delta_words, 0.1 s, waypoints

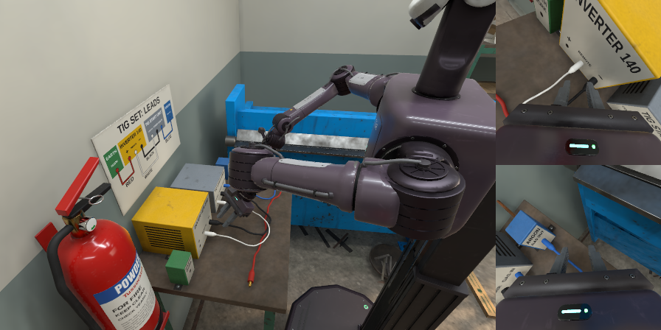R 17 677 1007, -44 79 42, 82 17 54, 38. L -96 679 634, -60 78 -18, -54 -24 80, 31. Base. Camera 756, -1 57 82, 100 1 0

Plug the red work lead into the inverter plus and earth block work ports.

R right 25 down 3 near 9 tipaway 1 cw 9 tipright 2 L right 11 down 3 near 44 tipnear 3 ccw 10 tipright 2 B500500500
